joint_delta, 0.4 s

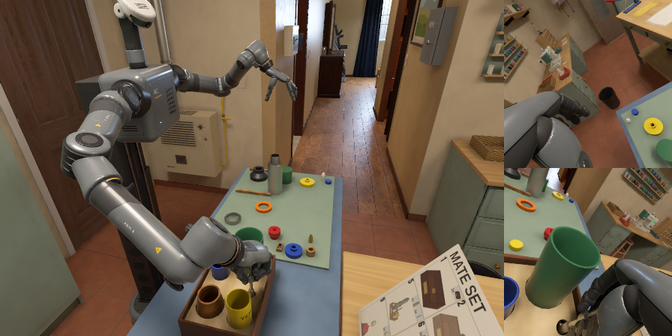R joints 22 82 -48 55 -36 60 90, 513 -544 125, -1 4 -100, 74 68 2, 9, tips 16 30 124, 24 55 125, 6 57 124, -13 40 67. L joints 42 60 -21 125 53 -96 51, 567 215 376, 0 0 -100, -100 0 0, 96, tips 17 13 122, 29 -106 123, 6 -107 125, -18 -107 121. Torso joints 802. Base. Camera 589 -1010 663, -12 88 -46, 99 11 -4

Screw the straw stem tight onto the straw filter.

R424630467721485165899491t502513497i500496498m500494498r500500495 L502499498496499501499500 B500500500
